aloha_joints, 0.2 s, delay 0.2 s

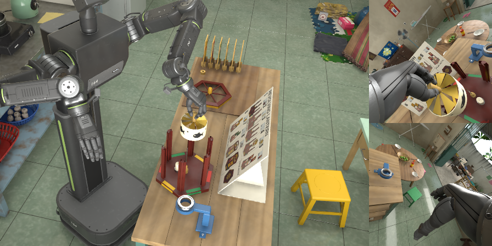R joints 167 77 -146 129 -101 81 -114, 432 -341 1199, 0 0 -100, 94 -34 0, 81, tips 13 -10 103, 18 89 104, 3 90 105, -11 90 102, -24 88 86. L joints 124 20 -120 105 79 -70 100, 542 58 1134, 0 1 -100, -97 -26 0, 9, tips 13 -26 105, 20 -46 105, 5 -49 105, -9 -35 48, -19 -35 44. Torso joints 793. Base. Camera 1157 -877 2102, -43 61 -67, 79 62 6
[2.171, 0.358, -2.102, 1.829, 1.380, -1.222, 1.738, 0.11, 0.013, -0.026, 0.105, 0.020, -0.046, 0.105, 0.005, -0.049, 0.105, -0.009, -0.035, 0.048, -0.019, -0.035, 0.044, 2.906, 1.341, -2.549, 2.247, -1.759, 1.420, -1.991, 1.00, 0.013, -0.010, 0.103, 0.018, 0.089, 0.104, 0.003, 0.090, 0.105, -0.011, 0.090, 0.102, -0.024, 0.088, 0.086, 0.793, 0.000, 0.000, 0.000]

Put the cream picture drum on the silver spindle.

[2.116, 0.209, -2.088, 1.696, 1.395, -1.209, 1.767, 0.00, 0.012, -0.034, 0.102, 0.019, -0.045, 0.105, 0.005, -0.043, 0.103, -0.009, -0.036, 0.048, -0.018, -0.035, 0.043, 2.905, 1.340, -2.549, 2.250, -1.760, 1.419, -1.987, 1.00, 0.013, -0.010, 0.103, 0.018, 0.089, 0.104, 0.003, 0.090, 0.105, -0.011, 0.090, 0.102, -0.024, 0.088, 0.086, 0.793, 0.000, 0.000, 0.000]
